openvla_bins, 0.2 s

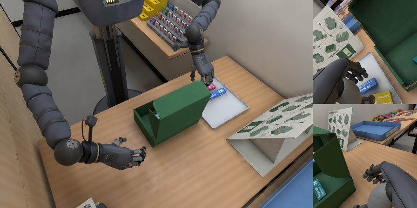R -83 147 670, 31 -7 95, 88 40 -26, 64, tips 15 7 124, 21 87 126, 4 86 125, -13 87 121, -28 89 109. L 188 -98 868, -4 62 79, -51 -69 51, 42, tips 15 -18 125, 21 -75 125, 4 -75 125, -13 -76 122, -27 -78 109. Base. Camera 734, 4 -61 -79

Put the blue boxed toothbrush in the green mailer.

128 128 128 128 128 128 171 128 128 128 128 128 128 128 128 128 128 128 128 128 128 128 162 130 143 128 129 129 111 128 128 128 128 128 128 128 128 128 128 128 128 128 128 128 128 128 128
